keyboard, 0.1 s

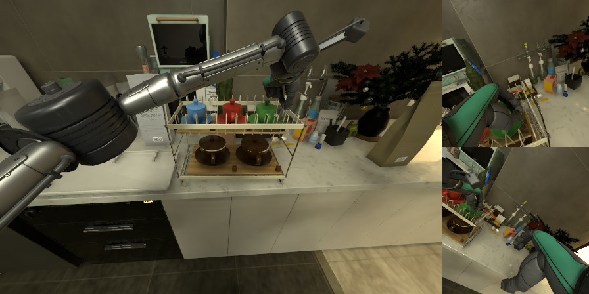R 399 48 239, 0 98 17, 0 -17 98, 76, tips 15 1 124, 24 92 126, 6 93 125, -10 40 66, -22 39 60. L 196 151 427, 37 90 22, 4 22 -97, 0, tips 14 -42 124, 24 -52 125, 6 -55 125, -10 -43 56, -22 -42 51. Base. Head 0 30. Camera 470, 0 59 81, 100 0 0

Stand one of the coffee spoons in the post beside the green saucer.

L> thumb 0 2 0 index 0 -1 0 middle 0 -1 0
